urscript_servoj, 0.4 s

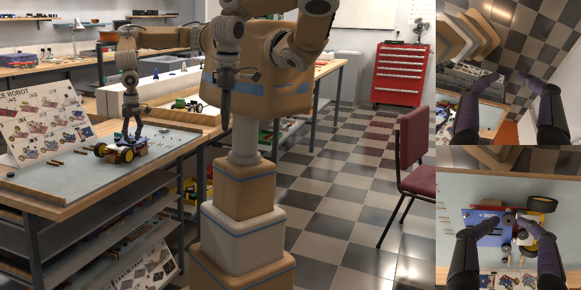R joints 91 47 -111 116 -71 -8 128, 323 -303 92, 0 0 -100, 86 50 0, 30, tips 0 -23 146, 0 23 147. L joints 140 46 -121 127 -75 30 37, 308 308 301, 0 -1 -100, 63 78 0, 31, tips 0 24 146, 0 -23 147. Torso joints 607. Base. Camera 907 1163 588, -53 -79 -32, -83 55 2
servoj([1.5953, 0.8148, -1.9358, 2.0298, -1.2475, -0.1455, 2.2334]) # right
rq_move(195) # right
set_thumb([0.000, -0.023, 0.146]) # right
set_index([0.000, 0.023, 0.147]) # right
servoj([2.4417, 0.8081, -2.1205, 2.2235, -1.3129, 0.5193, 0.6458]) # left
rq_move(193) # left
set_thumb([0.000, 0.024, 0.146]) # left
set_index([0.000, -0.023, 0.147]) # left
set_torso([0.607])
set_base([0.000, 0.000, 0.0000])

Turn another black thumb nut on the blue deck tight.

servoj([1.6237, 0.8067, -1.9807, 2.0267, -1.2148, -0.1349, 1.3370]) # right
rq_move(196) # right
set_index([0.000, 0.022, 0.147]) # right
servoj([2.4401, 0.8086, -2.1212, 2.2246, -1.3118, 0.5170, 0.6466]) # left
set_index([0.000, -0.024, 0.147]) # left
